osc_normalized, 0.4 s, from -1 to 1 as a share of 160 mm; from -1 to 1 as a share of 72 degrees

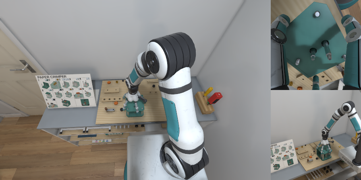R 460 180 132, 0 0 -100, 0 100 0, 158, tips 0 -90 146, 85 -28 147, 53 72 147, -53 73 147, -86 -28 146. Base. Camera 16 185 905, 59 -3 -81, -5 -100 0

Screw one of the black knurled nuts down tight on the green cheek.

[-0.001, 0.001, 0.136, 0.000, 0.000, 0.000, -1.00, 0.000, 0.000, 0.000, 0.000, 0.000, 0.000, 0.000, 0.000, 0.000, 0.000, 0.000, 0.000, 0.000, 0.000, 0.000, 0.000, 0.000, 0.000]
